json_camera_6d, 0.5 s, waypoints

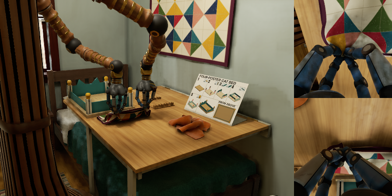R -8 50 1715, -2 96 29, -98 -8 21, 7, tips 0 -4 179, 10 2 184, -1 22 178, -12 -2 176. L -190 79 1607, -2 96 29, 23 -28 93, 8, tips 0 17 175, 18 1 178, 0 -11 178, -12 5 179. Base. Camera 645, 2 -96 -29
{"right": {"position": [-0.008, 0.050, 1.715], "rotation": [-0.221, 0.275, -0.936, -0.975, -0.079, 0.207], "gripper": 0.007, "thumb": [0.000, -0.004, 0.179], "index": [0.010, 0.002, 0.184], "middle": [-0.001, 0.022, 0.178], "ring": [-0.012, -0.002, 0.176]}, "left": {"position": [-0.190, 0.079, 1.607], "rotation": [-0.974, -0.086, 0.209, 0.225, -0.277, 0.934], "gripper": 0.008, "thumb": [0.000, 0.017, 0.175], "index": [0.018, 0.001, 0.178], "middle": [0.000, -0.011, 0.178], "ring": [-0.012, 0.005, 0.179]}, "base": [0.000, 0.000, 0.000]}

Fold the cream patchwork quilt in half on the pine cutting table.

{"right": {"position": [0.014, 0.091, 1.692], "rotation": [-0.222, 0.276, -0.935, -0.975, -0.077, 0.208], "gripper": 0.000, "thumb": [0.000, 0.020, 0.161], "index": [-0.038, 0.000, 0.150], "middle": [0.000, -0.012, 0.155], "ring": [0.019, 0.000, 0.154]}, "left": {"position": [-0.169, 0.121, 1.582], "rotation": [-0.975, -0.079, 0.210, 0.223, -0.277, 0.935], "gripper": 0.000, "thumb": [0.000, -0.001, 0.164], "index": [-0.018, 0.000, 0.154], "middle": [0.000, 0.023, 0.152], "ring": [0.024, 0.000, 0.151]}, "base": [0.000, 0.000, 0.000]}
